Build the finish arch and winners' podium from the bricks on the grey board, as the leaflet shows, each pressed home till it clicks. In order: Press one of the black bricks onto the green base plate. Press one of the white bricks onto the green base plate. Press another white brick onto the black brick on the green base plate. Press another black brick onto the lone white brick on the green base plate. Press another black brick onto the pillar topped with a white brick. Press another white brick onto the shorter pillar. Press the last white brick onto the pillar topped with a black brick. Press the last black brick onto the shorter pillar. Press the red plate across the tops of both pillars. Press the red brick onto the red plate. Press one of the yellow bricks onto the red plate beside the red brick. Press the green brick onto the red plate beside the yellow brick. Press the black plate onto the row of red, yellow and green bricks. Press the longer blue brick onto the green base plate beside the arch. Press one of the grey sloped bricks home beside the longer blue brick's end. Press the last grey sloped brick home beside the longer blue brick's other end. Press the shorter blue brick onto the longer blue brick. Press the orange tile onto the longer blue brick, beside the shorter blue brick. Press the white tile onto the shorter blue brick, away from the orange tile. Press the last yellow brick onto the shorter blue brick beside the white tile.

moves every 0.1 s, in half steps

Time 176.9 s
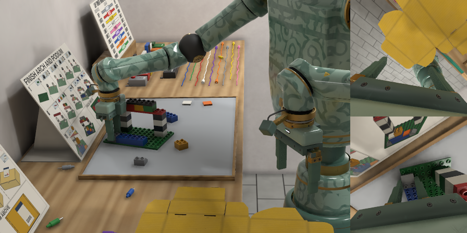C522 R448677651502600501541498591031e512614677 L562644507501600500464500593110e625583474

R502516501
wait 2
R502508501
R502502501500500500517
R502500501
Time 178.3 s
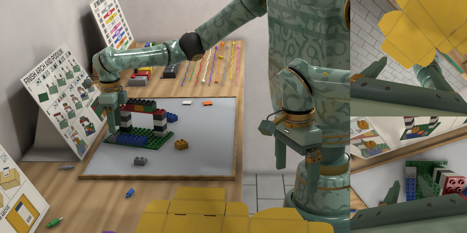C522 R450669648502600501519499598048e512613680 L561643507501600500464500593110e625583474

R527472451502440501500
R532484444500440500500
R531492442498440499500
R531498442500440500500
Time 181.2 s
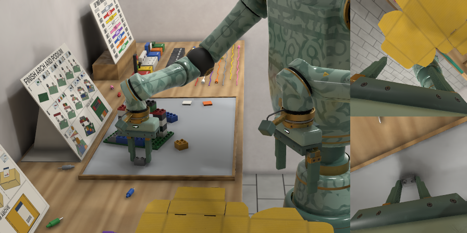C522 R471679610500600500404500527031e518621665 L561644507501600500464500593110e625583474

R500498500500500500463
hold
R501498503500502500500
R503484508500512500500
R505470518500524500500
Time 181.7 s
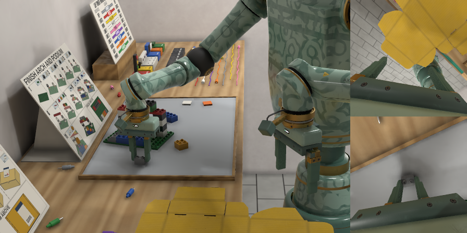C522 R472678611500600500405500531031e518621665 L561644507501600500464500593110e625583474

R506462528498540499500
R508462533498554499500
R508464538498560499500
R510464538499562497500
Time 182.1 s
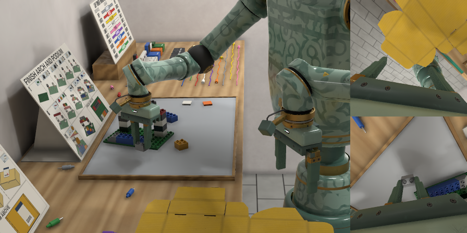C522 R473669617499600500423500563031e518621673 L561644507501600500464500593110e625583474

R510464538499562497500
R511466541501562498500
R510468543501560498500
R510472543498560499500e504488542
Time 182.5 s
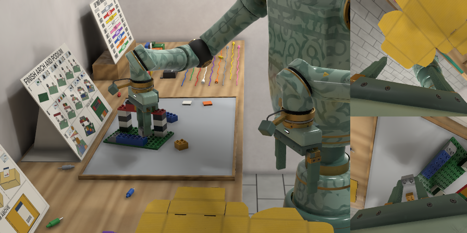C522 R475663625499600500455500589031e518618682 L561644507501600500464500593110e625583474

R511486546498560499500e511494541
R513502546499562497500e515496541
R509524536499562497500e519504529
R504540524500560500500e522512515
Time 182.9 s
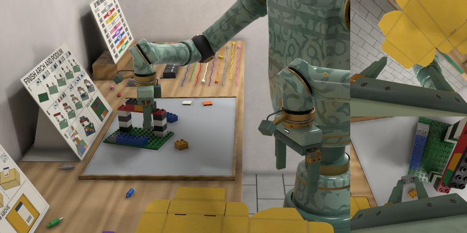C522 R477661634500600500499500600031e521618690 L561644507501600500464500593110e625583474

R503546513500554500500e521518503
R504542506500546500500e518518495
R501536503500530500500
R500528500499516502500
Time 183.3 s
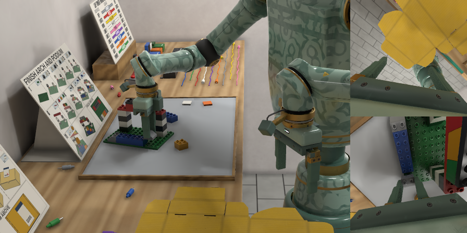C522 R477671637500600501538499592031e525622690 L561643507501600500464500593110e625583474

R502520501
R502510501
R500504500500500500500
hold
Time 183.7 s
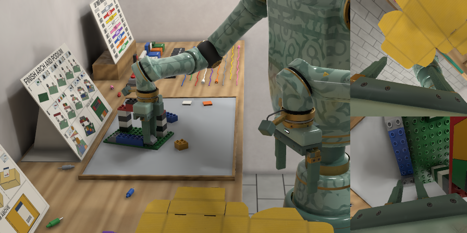C522 R478674637500600500541500591031e526623689 L561644507501600500464500593110e625583474

hold
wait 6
R499502502
R498502504501500498500
R498504504
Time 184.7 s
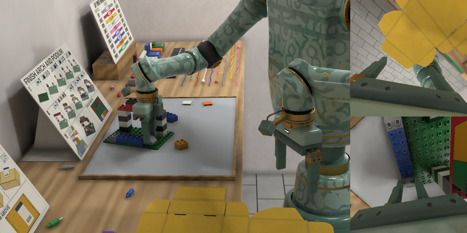C522 R477675638500600501541499591031e526623689 L561644507501600500464500593110e625583474

R498504504501498498500
R499504502
R499504502
R502506501
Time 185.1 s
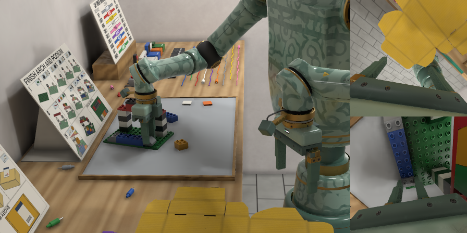C522 R477676638501600501540499591031e526623689 L561644507501600500464500593110e625583474

R502506501
R500510500
R500514500
R500516500
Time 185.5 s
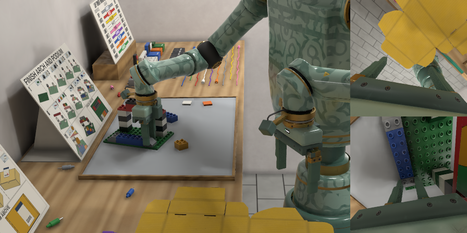C522 R477677638501600501541499591031e526623688 L562643507501600500464500593110e625583474

R502516501
hold
R502516501
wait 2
R502508501
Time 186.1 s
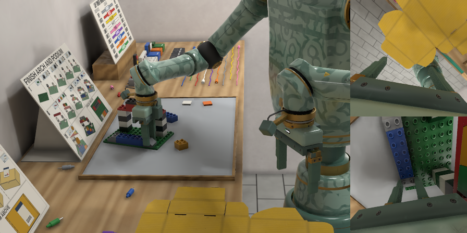C522 R477677638501600501540499591031e526623688 L562644507501600500464500593110e625583474

R502502501501500498517
R502500501
hold
hold
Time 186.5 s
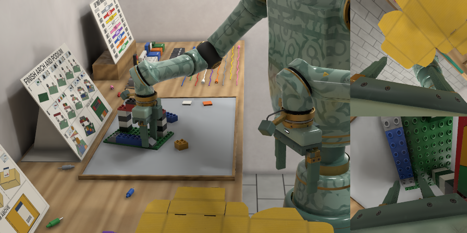C522 R477677638502600502540498591048e526623688 L561644507501600500464500593110e625583474

R500494500
R500476500500502500500
R501454503499504502500
R502430505497506501500
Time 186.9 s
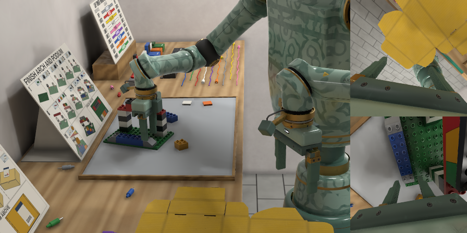C522 R477670638501600501542499591048e525621690 L561644507501600500464500593110e625583474

R503410508498510499500
R505402518500512500500
R508404529500512500500
R515422547499512497500e493446555
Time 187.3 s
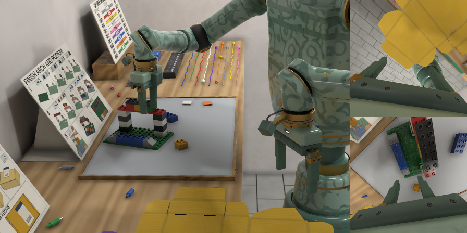C522 R478650643500600500550500587048e520611698 L561644507501600500464500593110e625583474

R520440568499514497500e512452566
R523476585501514498500e535464573
R526508593501512498500e554474576
R526524597500512500500e565476572
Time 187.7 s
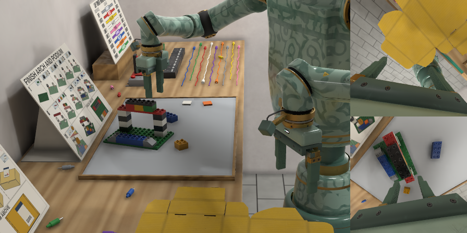C522 R483646662501600500558500581048e526603714 L561644507501600500464500593110e625583474

R527528596500512500500e567472568
R525530595500512500500e564464560
R525536590500514500500e564464551
R523550585500514500500e560482536
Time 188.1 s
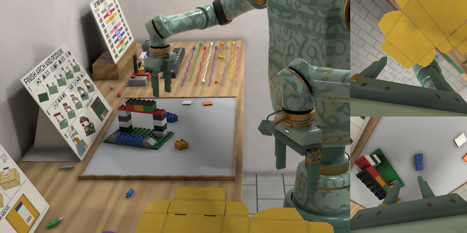C522 R487652679500600499565500576048e541596728 L561643507501600500464500593110e625583474

R520562572503512499500e553508519
R515568552503510499500
R508564529502508501500
R505548512
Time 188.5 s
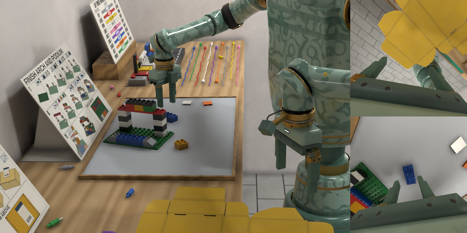C522 R490668691500600500571500570048e550600729 L561643507501600500464500593110e625583474

R504532502500502500500
R502518501
R500510500
hold
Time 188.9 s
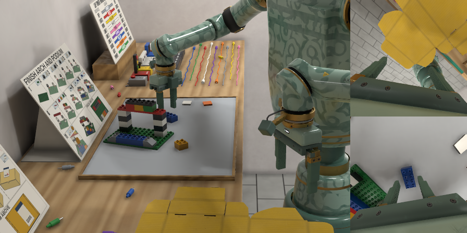C522 R490671691500600500571500570048e551603728 L561644507501600500464500593110e625583474

hold
hold
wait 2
R503508499
R504516497
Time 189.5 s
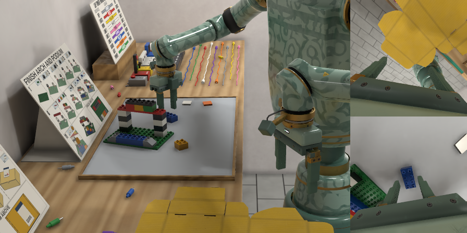C522 R491673691500600500571500570048e551604728 L561644507501600500464500593110e625583474

R504522497
R501524498e506522487
R500520500
R502514501
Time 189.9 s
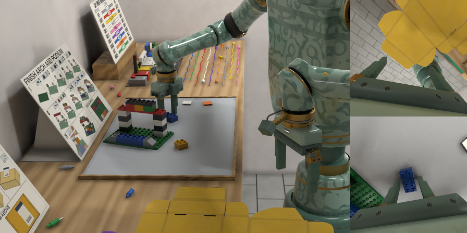C522 R491677691500600500571500570048e552608726 L561644507501600500464500593110e625583474

R500508500
R500504500
hold
hold
R500498500500500500460
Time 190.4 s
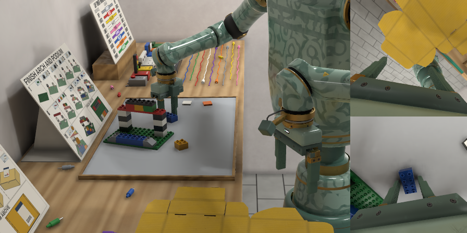C522 R491678691500600500571500570048e553608725 L561644507501600500464500593110e625583474

R500500500500500500460
R500500500500500500460
R502500501500500500490
R502496501500500500490
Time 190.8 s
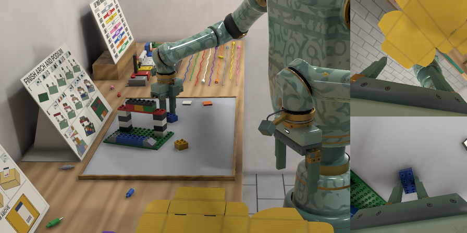C522 R491678691500600500571500570031e553608725 L561644507501600500464500593110e625583474

R500476500500500500490
R500452500
R501424498
R497406496500498500500e482438527
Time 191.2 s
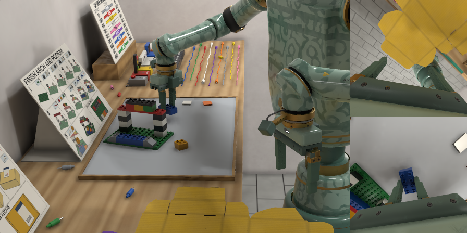C522 R491671691500600500571500570031e551601729 L561644507501600500464500593110e625583474

R487406480501492498500e465442516
R475416461501486498500e447458499
R459438444498484499500e438496476
R452460434498484499500e436530457
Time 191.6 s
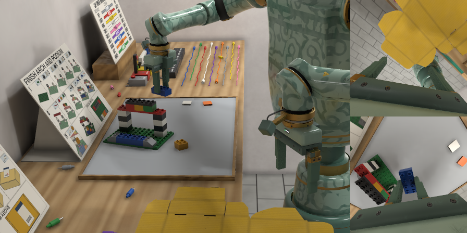C522 R485651683500600500565500576031e541593729 L561644507501600500464500593110e625583474

R446474424500484500500e432546440
R440480417499484502500e429546427
R440484415499482502500e428538420
R440486415499482502500e431530415
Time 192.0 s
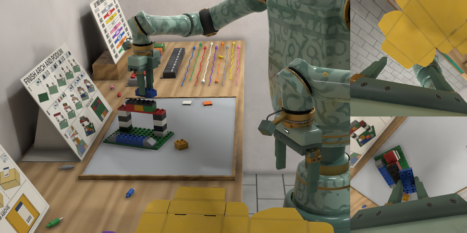C522 R475647668501600500556500583031e526603713 L561644507501600500464501593110e625583474

R440494415499482502500e438526409
R440506415499482502500e447526405
R451534431501486503500e468534415
R468566455501490503500e497542434
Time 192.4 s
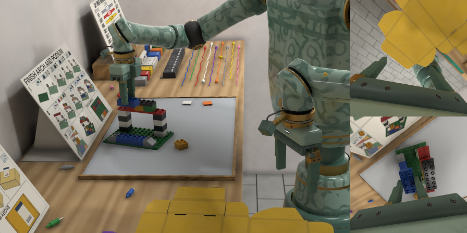C522 R461649648501600501544499590031e514608693 L561644507501600500464500593110e625583474

R484582479499494502500e515544456
R496582494
R502564501
R501544503499500502500
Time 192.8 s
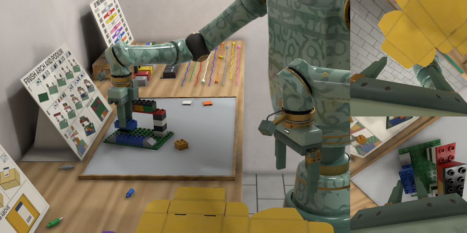C522 R459665645501600500541500591031e517616686 L561644507501600500464500593110e625583474

R501528503
R502516501
R502506501
hold
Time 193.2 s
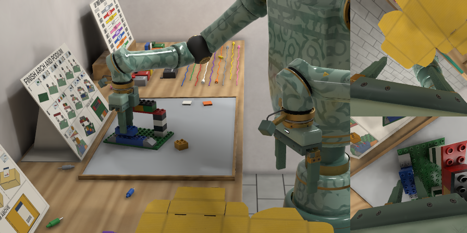C522 R459669646500600500541500591031e518617685 L561644507501600500464500593110e625583474

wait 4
R500500500
hold
hold
R500502500
R500504500498500499500
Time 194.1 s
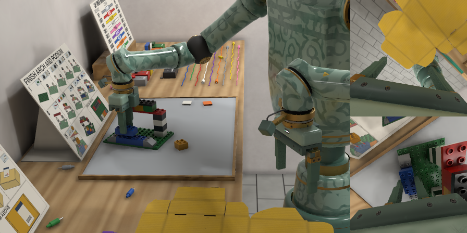C522 R459670646500600500541500591031e518617685 L561644507501600500464500593110e625583474

R501506503
R501506503
R502508501
R501508498
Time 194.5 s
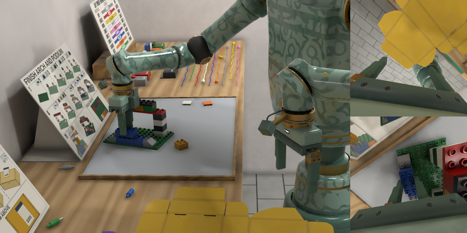C522 R459671646501600499541500591031e519618685 L561644507501600500464500593110e625583474

R500510500
R500518500
R502522501
R502526501
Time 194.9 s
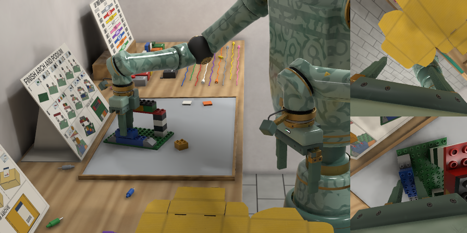C522 R459672646500600499541501591031e519618685 L562643507501600500464500593110e625583474

R502528501
hold
hold
R502510501
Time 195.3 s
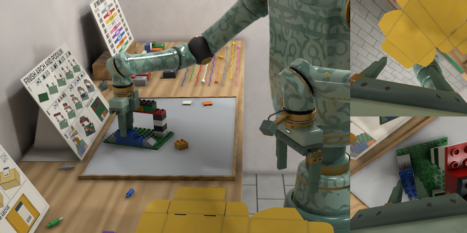C522 R459672646500600499541501591031e519618685 L562644507501600500464500593110e625583474

R502502501498500499517
R502500501
hold
hold
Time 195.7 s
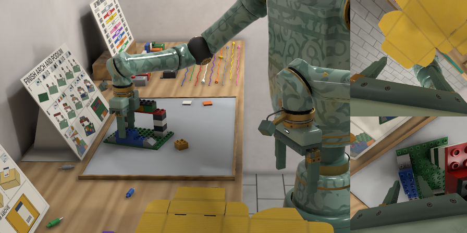C522 R459673646500600499541501591048e519618685 L561643507501600500464500593110e625583474

R500494500
R500476500
R500452500
R502426501
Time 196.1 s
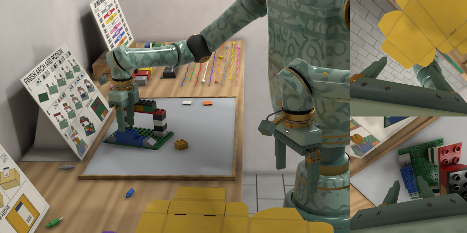C522 R459665646500600499541501591048e518616687 L561644507501600500464500593110e625583474

R505406507500498500500
R520412523501494498500
R537428543501490498500
R555458560500486500500e532476576
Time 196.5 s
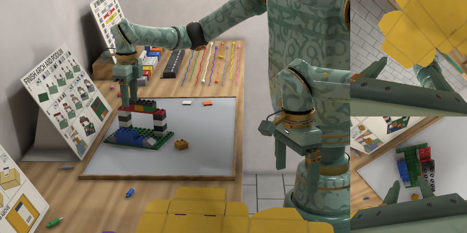C522 R464648652500600499536501593048e517609697 L561644507501600500464500593110e625583474

R566488575501486498500e552486584
R570506579501486498500e563486585
R570514579501486498500e571482582
R569518581501486498500e577474578
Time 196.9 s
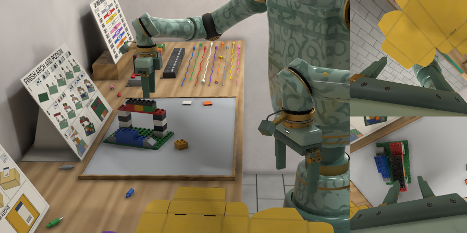C522 R479649669500600499526501597048e530605715 L561643507501600500464500593110e625583474

R570518579501486498500e581468571
R570518579501484498500e584466564
R570518579501484498500e591478551
R570518579503486499500e599502533
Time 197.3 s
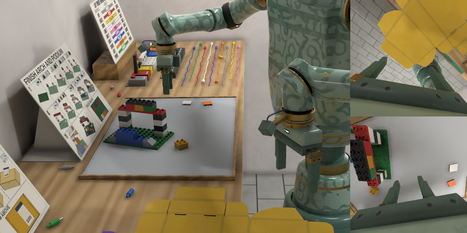C522 R494652686500600498514502599048e549600729 L561644507501600500464500593110e625583474

R569516581503486499500e607520515
R570516584503486499500e611528501
R573518583503486499500e610528489
R572518580505486498500e603524481
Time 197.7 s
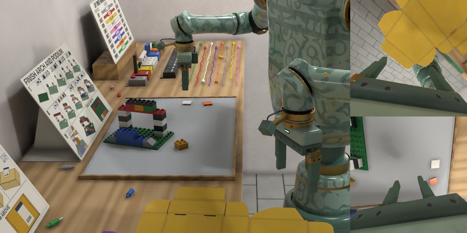C522 R509656703499600498503502600048e573606730 L561643507501600500464500593110e625583474

R572520580505486498500e596520476
R570526579503486499500e592522467
R566534575503488499500e578524460
R557544561504490497500e559528458
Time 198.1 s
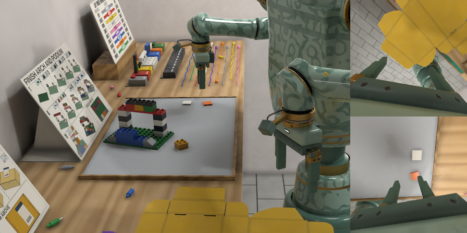C522 R522662719499600499493501600048e593611723 L561643507501600500464500593110e625583474

R541552543501490498500
R522544524501494498500
R511532510503498499500
R504520502
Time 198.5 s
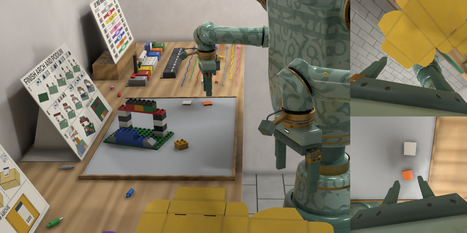C522 R526670724500600500489500599048e598616717 L561644507501600500464500593110e625583474

R502512501
hold
R500502500
hold
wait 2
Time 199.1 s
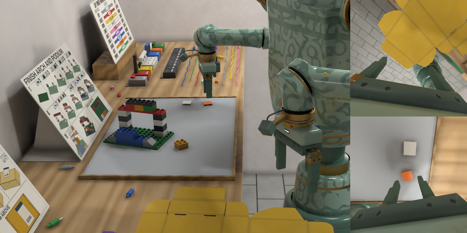C522 R526671724500600500489500599048e598617716 L561644507501600500464500593110e625583474

R499508497500498500500
R496520494
R498528495e495520482
R499528497e496520480
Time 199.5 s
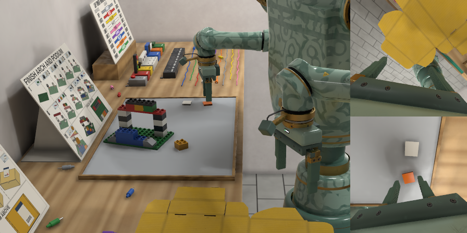C522 R526675723500600500488500599048e598619714 L561644507501600500464500593110e625583474

R500524500
R500516500
R502510501
hold
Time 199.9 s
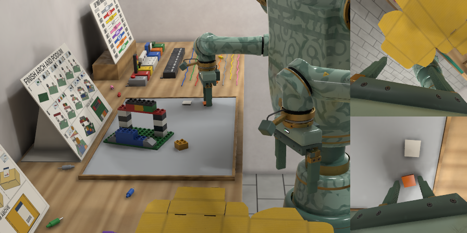C522 R526679723500600500489500599048e597621712 L561644507501600500464500593110e625583474

hold
R500500500
R500500500500500500460
R500500500500500500460
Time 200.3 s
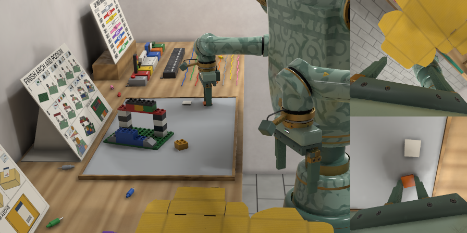C522 R526679723500600500489500599031e597621711 L561644507501600500464500593110e625583474

R500498500500500500469
hold
R497486496
R493464492
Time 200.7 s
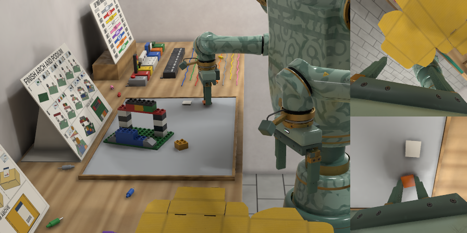C522 R526678722500600500489500599031e597621712 L561644507501600500464500593110e625583474

R481448475500504500500
R463442448498510499500
R450446429498514499500
R442456418497514501500e432486534
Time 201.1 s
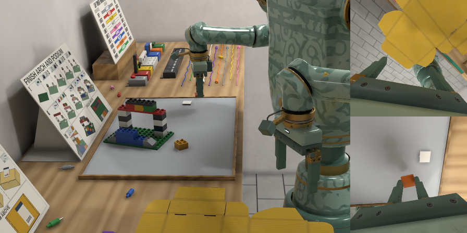C522 R517665710500600501496499600031e590616720 L561644507501600500464500593110e625583474

R439464412497514501500e417490528
R439466412497514501500e404484527
R439468412497514501500e397478523
R440468410497514501500e390474515
